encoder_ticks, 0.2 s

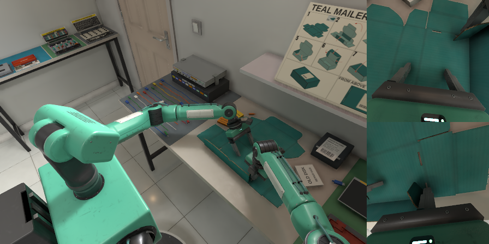R joints 90 34 -99 96 91 -75 63, 609 -120 26, 1 12 -99, -3 -99 -12, 0. L joints 68 22 -68 72 92 -71 -48, 702 16 16, 0 -58 -82, -100 0 0, 89. Torso joints 591. Base. Camera 116 -423 895, 37 63 -69, 80 -59 -10
3070,2434,920,3137,3087,1200,2766,0,2819,2299,1272,2865,3093,1246,1497,89,591,0,0,2048

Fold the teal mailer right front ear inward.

3053,2426,939,3153,3095,1226,2787,0,2813,2297,1265,2863,3086,1250,1494,90,590,0,0,2048
